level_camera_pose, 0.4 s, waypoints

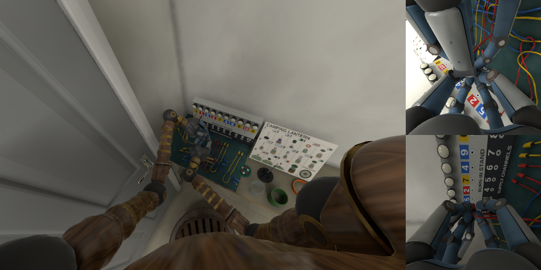R 22 772 521, 34 9 94, -69 70 18, 12, tips 0 -17 180, 22 0 179, 0 14 179, -14 0 178. L 21 762 556, 75 66 5, -57 67 -47, 0, tips 0 9 180, 12 -4 181, -1 -8 179, -10 1 180. Base. Head -10 54. Camera 945, 0 81 58, 100 0 0
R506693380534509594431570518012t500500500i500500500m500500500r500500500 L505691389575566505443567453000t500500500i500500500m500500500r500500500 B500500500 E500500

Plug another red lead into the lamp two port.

R506693380534509594431570518000t500511497i495500498m500492496r506500497 L505690389575566505443567453000t500466474i451503457m500546459r546499459
